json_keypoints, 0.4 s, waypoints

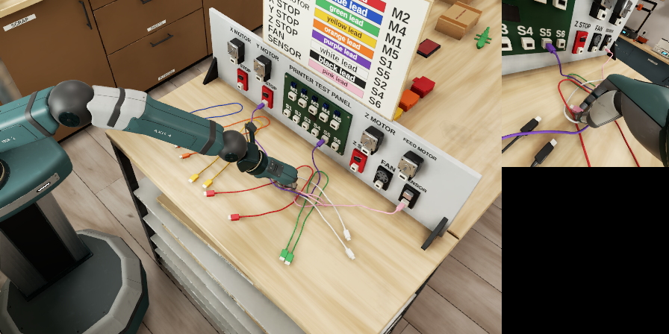R 548 599 15, -14 31 -94, 91 41 0, 1, tips 15 35 124, 16 59 126, 7 44 74. Base. Camera 1023 33 1009, -45 42 -78, 69 73 -1
{"arm": {"points": [565.1, 561.1, 127.9, 538.7, 594.3, 15.1, 557.9, 602.9, 15.1], "thumb": [14.7, 35.3, 124.3], "index": [15.6, 59.1, 125.6], "middle": [6.5, 43.6, 74.3]}, "base": [0.0, 0.0, 0.000]}

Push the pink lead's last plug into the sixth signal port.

{"arm": {"points": [565.1, 561.5, 125.7, 539.2, 594.8, 12.9, 557.5, 603.0, 12.9], "thumb": [15.6, 43.2, 122.3], "index": [16.5, 49.7, 122.8], "middle": [6.6, 43.8, 67.4]}}
